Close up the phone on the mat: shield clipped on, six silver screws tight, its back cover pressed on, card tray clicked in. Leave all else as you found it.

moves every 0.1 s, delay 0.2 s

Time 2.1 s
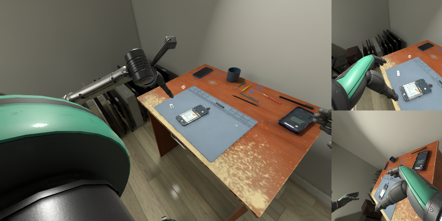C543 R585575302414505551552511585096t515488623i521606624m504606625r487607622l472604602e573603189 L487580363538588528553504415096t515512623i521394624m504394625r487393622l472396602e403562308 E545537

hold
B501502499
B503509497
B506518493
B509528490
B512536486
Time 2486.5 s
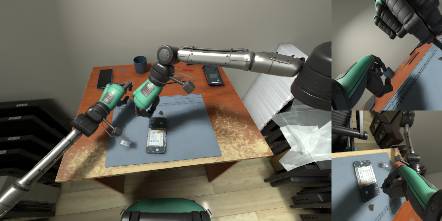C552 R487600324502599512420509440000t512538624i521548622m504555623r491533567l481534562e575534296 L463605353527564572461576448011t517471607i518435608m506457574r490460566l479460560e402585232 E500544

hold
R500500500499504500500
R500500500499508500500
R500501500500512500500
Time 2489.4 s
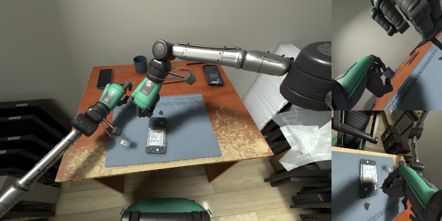C552 R488599324496599513450510414000t512538624i521548622m504555623r491533567l481534562e567535297 L463604353527564572461576448011t517471607i518435608m506457574r490460566l479460560e402585232 E500544

R501500501500474500500e477498501
hold
R500500500501498500500
R500501499500505500500
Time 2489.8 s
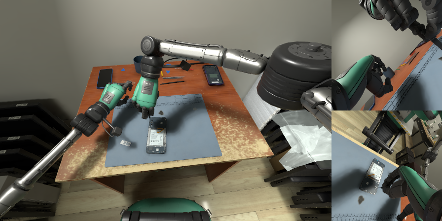C553 R488599325491599511485509402000t512538624i521548622m504555623r491533567l481534562e558535298 L463604353527564572461576448011t517471607i518435608m506457574r490460566l479460560e402585232 E500544

R501501499500507500500
R500500499
R500500499500502500500
hold
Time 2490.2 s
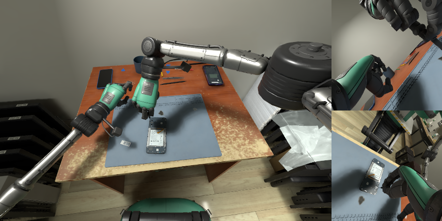C552 R488600325492599512478510403000t512538624i521548622m504555623r491533567l481534562e560536298 L463605353527564572461576448011t517471607i518435608m506457574r490460566l479460560e402585232 E500544

hold
hold
R500500500500502500500
R500500500500504500500
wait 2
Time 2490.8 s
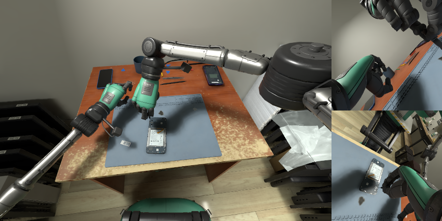C552 R488600324492599512476509403000t512538624i521548622m504555623r491533567l481534562e561536298 L463605353527564572461576448011t517471607i518435608m506457574r490460566l479460560e402585232 E500544

hold
R500500499500502500500
R500500499500503500500
R500499499500503500500
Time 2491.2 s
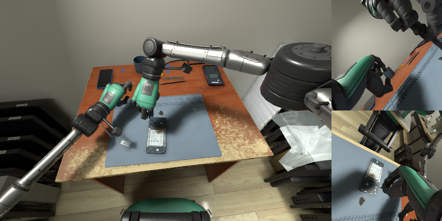C552 R488600324492599512474509404000t512538624i521548622m504555623r491533567l481534562e561536298 L463605353527564572461576448011t517471607i518435608m506457574r490460566l479460560e402585232 E500544

hold
hold
hold
R500500500500502500500
R500500500500503500500
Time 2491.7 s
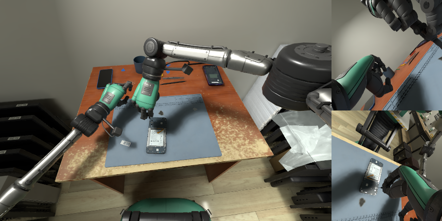C552 R488600324493599512471509405000t512538624i521548622m504555623r491533567l481534562e562536298 L463605353527564572461576448011t517471607i518435608m506457574r490460566l479460560e402585232 E500544

R500500500500503500500
hold
hold
hold
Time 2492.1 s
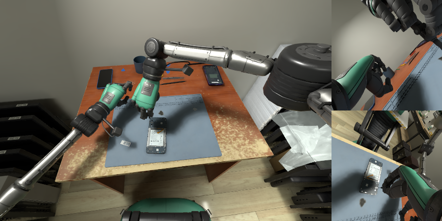C552 R488600324493599512468509406000t512538624i521548622m504555623r491533567l481534562e563536298 L463605353527564572461576448011t517471607i518435608m506457574r490460566l479460560e402585232 E500544

hold
R500501500
hold
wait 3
R500499499
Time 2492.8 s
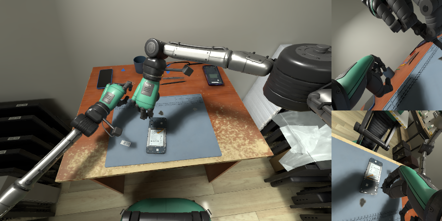C552 R488600324493599512468509406000t512538624i521548622m504555623r491533567l481534562e562536298 L463605353527564572461576448011t517471607i518435608m506457574r490460566l479460560e402585232 E500544

hold
R501499500500501500500
R501499500500502500500
R500499500500503500500
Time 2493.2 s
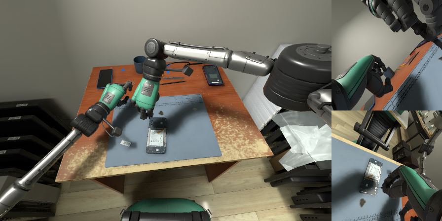C552 R488600324493599512468509406000t512538624i521548622m504555623r491533567l481534562e563536298 L463605353527564572461576448011t517471607i518435608m506457574r490460566l479460560e402585232 E500544

R499499499500504500500
hold
hold
hold
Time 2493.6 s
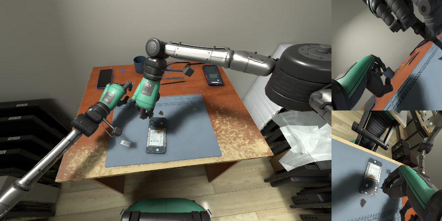C552 R488600324494599513464509407000t512538624i521548622m504555623r491533567l481534562e564536298 L463605353527564572461576448011t517471607i518435608m506457574r490460566l479460560e402585232 E500544

R500500500500502500500
R500500500500504500500
hold
hold
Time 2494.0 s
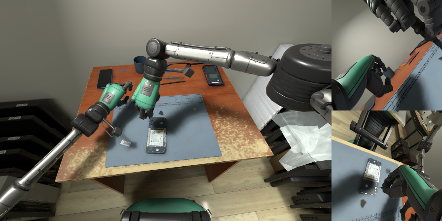C552 R488600324494599513461509408000t512538624i521548622m504555623r491533567l481534562e564536297 L463605353527564572461576448011t517471607i518435608m506457574r490460566l479460560e402585232 E500544

R500500499500502500500
R500500499500504500500
hold
hold
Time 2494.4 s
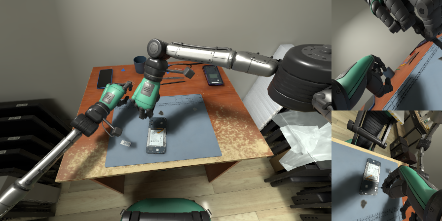C552 R488600324495599513457509410000t512538624i521548622m504555623r491533567l481534562e565536297 L463605353527564572461576448011t517471607i518435608m506457574r490460566l479460560e402585232 E500544

hold
R500500500
hold
hold
R500500500
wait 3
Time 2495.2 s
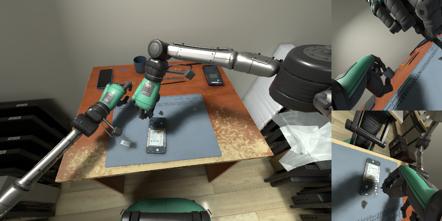C552 R488600324495599513457509410000t512538624i521548622m504555623r491533567l481534562e566536297 L463605353527564572461576448011t517471607i518435608m506457574r490460566l479460560e402585232 E500544

R500499500
R500498500500501500500
R500498500500503500500e501496501
R500499499500504500500
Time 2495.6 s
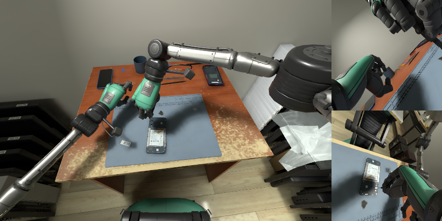C552 R488600324495599513457509410000t512538624i521548622m504555623r491533567l481534562e566536297 L463605353527564572461576448011t517471607i518435608m506457574r490460566l479460560e402585232 E500544

R500500499500504500500
hold
hold
R500500500500502500500
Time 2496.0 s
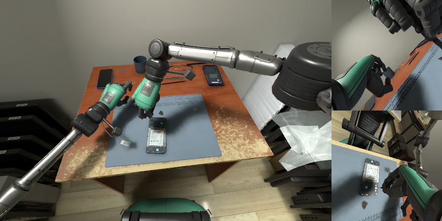C552 R488600324495599513452509413000t512538624i521548622m504555623r491533567l481534562e567535297 L463605353527564572461576448011t517471607i518435608m506457574r490460566l479460560e402585232 E500544

R500500500500504500500
hold
hold
hold
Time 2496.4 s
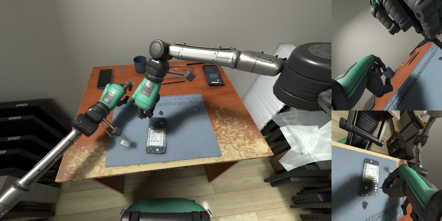C552 R488600324496599513449509414000t512538624i521548622m504555623r491533567l481534562e568535297 L463605353527564572461576448011t517471607i518435608m506457574r490460566l479460560e402585232 E500544

R499500499500502500500
R499499499500504500500
hold
hold
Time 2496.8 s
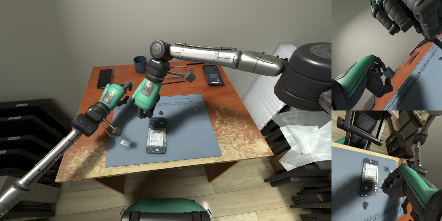C552 R488600324496599513446509416000t512538624i521548622m504555623r491533567l481534562e568535297 L463605353527564572461576448011t517471607i518435608m506457574r490460566l479460560e402585232 E500544

hold
R500500500500502500500
R500500500500504500500
hold
R501500500
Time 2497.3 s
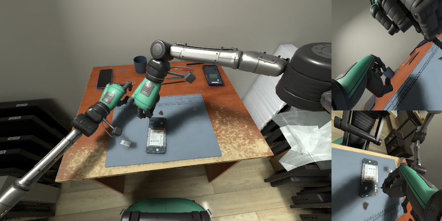C552 R488600324497599513445509417000t512538624i521548622m504555623r491533567l481534562e569535297 L463605353527564572461576448011t517471607i518435608m506457574r490460566l479460560e402585232 E500544

hold
hold
hold
R500500499500502500500
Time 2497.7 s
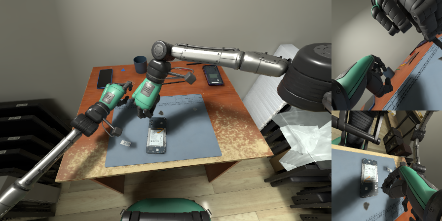C552 R488600324497599514443509418000t512538624i521548622m504555623r491533567l481534562e569535297 L463605353527564572461576448011t517471607i518435608m506457574r490460566l479460560e402585232 E500544

R499500499499504500500
hold
R500499500
hold
hold
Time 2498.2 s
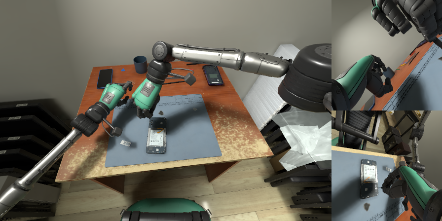C552 R488600323497599513440509420000t512538624i521548622m504555623r491533567l481534562e570536297 L463605353527564572461576448011t517471607i518435608m506457574r490460566l479460560e402585232 E500544

R500500500500502500500
R500500500500504500500
hold
hold
hold
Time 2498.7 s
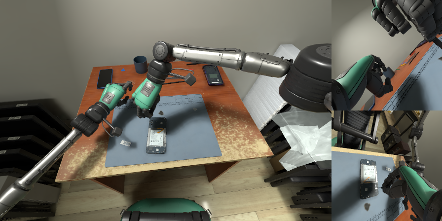C552 R488600324498599513438509422000t512538624i521548622m504555623r491533567l481534562e571536297 L463605353527564572461576448011t517471607i518435608m506457574r490460566l479460560e402585232 E500544

hold
R500500500
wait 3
R500501499
hold
R501501500
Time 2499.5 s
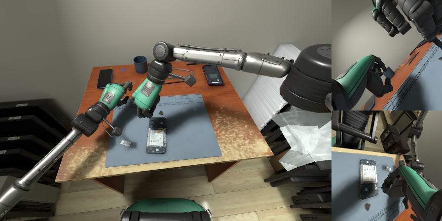C552 R488600323498599513438509422000t512538624i521548622m504555623r491533567l481534562e570536297 L463605353527564572461576448011t517471607i518435608m506457574r490460566l479460560e402585232 E500544

R501501500500501499500
R500501500500504499500
R499501500500507500500
R500501500500511500500e508496499
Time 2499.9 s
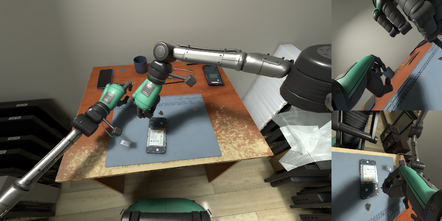C552 R488600323499599513436509424000t512538624i521548622m504555623r491533567l481534562e571536297 L463605353527564572461576448011t517471607i518435608m506457574r490460566l479460560e402585232 E500544

R499501500500514500500
R499500500500516500500
R499501499500516500500
R499501499500514500500
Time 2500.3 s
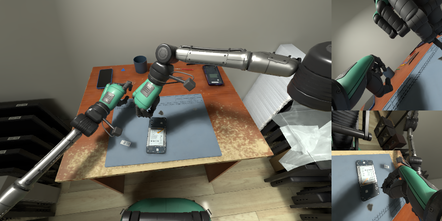C552 R487600323501599513422509438000t512538624i521548622m504555623r491533567l481534562e574534296 L463604353527564572461576448011t517471607i518435608m506457574r490460566l479460560e402585232 E500544

R499501499499510500500
R500500500499506500500
hold
hold
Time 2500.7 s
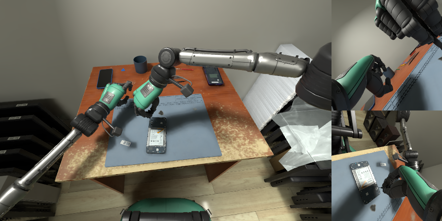C552 R487600323503599512415509448000t512538624i521548622m504555623r491533567l481534562e577534295 L463604353527564572461576448011t517471607i518435608m506457574r490460566l479460560e402585232 E500544

R500501500
hold
R500501500500504500500
R499501500500508500500
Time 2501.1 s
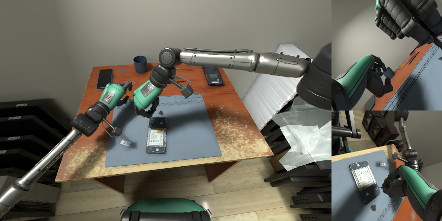C552 R487600323503599512415509448000t512538624i521548622m504555623r491533567l481534562e577534295 L463604353527564572461576448011t517471607i518435608m506457574r490460566l479460560e402585232 E500544

R499501500500512500500e504492499
R499500500500514499500
R499500500500513500500
R499501499500510500500
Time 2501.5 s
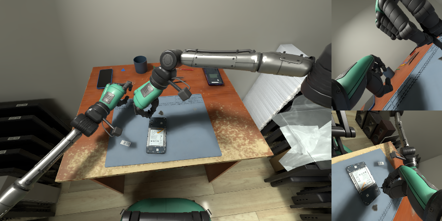C552 R487600323505599512408509461000t512538624i521548622m504555623r491533567l481534562e578531295 L463604353527564572461576448011t517471607i518435608m506457574r490460566l479460560e402585232 E500544

R500501500500506500500
hold
hold
hold
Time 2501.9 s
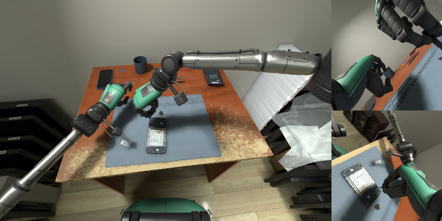C552 R487601323506599511405509470000t512538624i521548622m504555623r491533567l481534562e579530295 L463605353527564572461576448011t517471607i518435608m506457574r490460566l479460560e402585232 E500544

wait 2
R500500500500496500500
R501500500500491500500
R501500500500489500500
R501500500500489500500
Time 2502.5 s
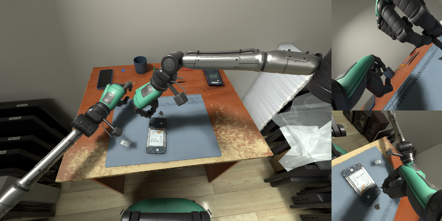C552 R487601323506599511406509467000t512538624i521548622m504555623r491533567l481534562e579531295 L463605353527564572461576448011t517471607i518435608m506457574r490460566l479460560e402585232 E500544

R500499500500492500500
R500498500500494500500
R501497500500489500500
R501497500500480500500
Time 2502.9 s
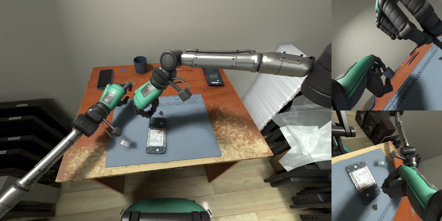C552 R487600323504599512411509455000t512538624i521548622m504555623r491533567l481534562e578533295 L463605353527564572461576448011t517471607i518435608m506457574r490460566l479460560e402585232 E500544

R502498501500469500500e481505505
R502499502501462500500
R502500502501457501500
R502500502501457501500e466502504
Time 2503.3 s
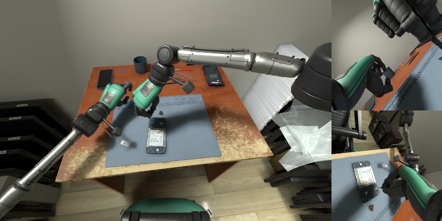C552 R488600324500599513430509430000t512538624i521548622m504555623r491533567l481534562e571535297 L463605353527564572461576448011t517471607i518435608m506457574r490460566l479460560e402586232 E500544

R502500502500463500500
R501499502501471500500
hold
R500501500500497500500
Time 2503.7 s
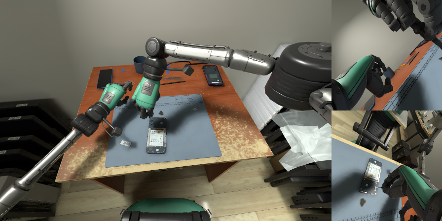C552 R488599325491599511481509402000t512538624i521548622m504555623r491533567l481534562e559536298 L463605353527564572461576448011t517471607i518435608m506457574r490460566l479460560e402585232 E500544

R500501499500505499500
R500501499500507499500
R500500499500505500500
hold
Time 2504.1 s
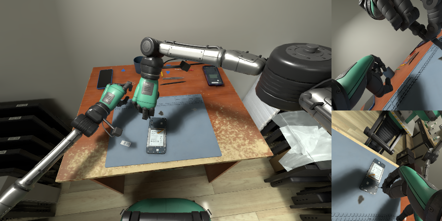C552 R488600325492599511480510403000t512538624i521548622m504555623r491533567l481534562e559536298 L463605353527564572461576448011t517471607i518435608m506457574r490460566l479460560e402585232 E500544

hold
hold
R500500500500502500500
R500500500500504500500
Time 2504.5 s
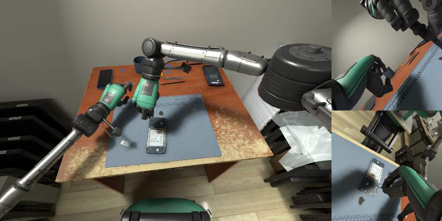C552 R488600325492599511478509403000t512538624i521548622m504555623r491533567l481534562e560536298 L463605353527564572461576448011t517471607i518435608m506457574r490460566l479460560e402585232 E500544

hold
hold
R500500499500502500500
R500500499500504500500
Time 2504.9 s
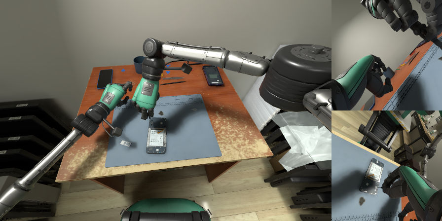C552 R488600325492599512475509404000t512538624i521548622m504555623r491533567l481534562e561536298 L463605353527564572461576448011t517471607i518435608m506457574r490460566l479460560e402585232 E500544

hold
hold
R499500500500502500500
R499500500500504500500
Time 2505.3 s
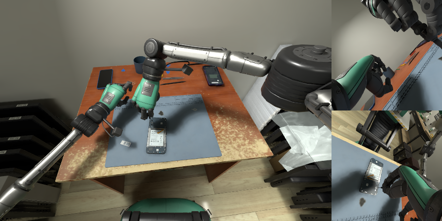C552 R488600324493599512471509405000t512538624i521548622m504555623r491533567l481534562e562536298 L463605353527564572461576448011t517471607i518435608m506457574r490460566l479460560e402585232 E500544

hold
R501499500
hold
hold
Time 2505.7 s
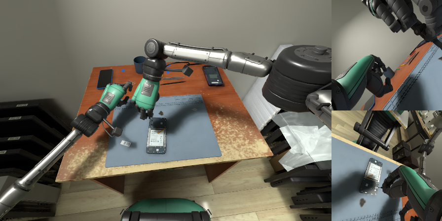C552 R488600324493599512468509406000t512538624i521548622m504555623r491533567l481534562e562537298 L463605353527564572461576448011t517471607i518435608m506457574r490460566l479460560e402585232 E500544

hold
R500500500500502500500
R500500500500504500500e502496501
Re502496501
hold
